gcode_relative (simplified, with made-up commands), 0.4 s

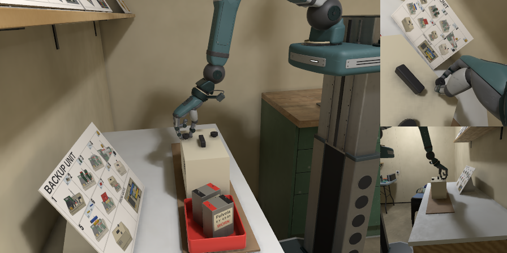R 583 17 185, 1 -2 -100, 100 4 1, 9, tips 15 31 125, 16 65 126, 6 44 70. Camera 785 1007 587, -20 -92 -35, -97 23 -5

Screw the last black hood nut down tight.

G91 G1 X0.0 Y0.1 Z0.0 A0.0 B0.0 C0.0 S16.1
M100 (thumb) -8.3 -18.9 3.9
M100 (index) 1.2 18.9 3.7
